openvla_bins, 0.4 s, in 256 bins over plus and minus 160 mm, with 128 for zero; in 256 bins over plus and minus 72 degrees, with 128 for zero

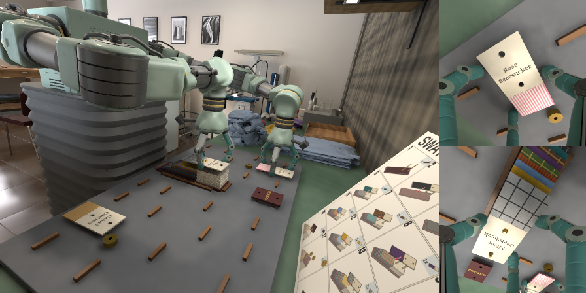R -31 38 618, -9 94 33, 44 -26 86, 74, tips 0 -48 146, 37 22 147, -37 22 147. L 200 74 735, -8 94 34, -44 27 -86, 92, tips 0 54 147, 46 -27 147, -47 -27 147. Base. Camera 330, 8 -94 -34

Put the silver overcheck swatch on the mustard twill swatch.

128 130 129 128 128 128 105 128 128 128 128 128 128 128 128 128 128 128 128 128 128 128 166 128 128 128 128 128 128 128 128 128 128 128 128
